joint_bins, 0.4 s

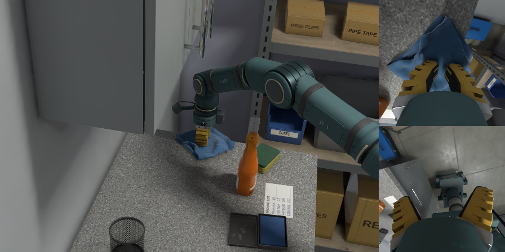R joints -43 37 -9 104 -14 52 44, 458 75 248, 0 0 -100, 0 -100 0, 87. L joints 52 59 -8 49 -6 56 45, 439 722 15, 0 0 -100, 99 14 0, 15. Torso joints 185. Camera -905 384 1058, 78 22 -59, 31 -95 5

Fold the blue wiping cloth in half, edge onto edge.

128 128 128 128 128 128 128 254 128 128 128 128 128 128 128 37 128
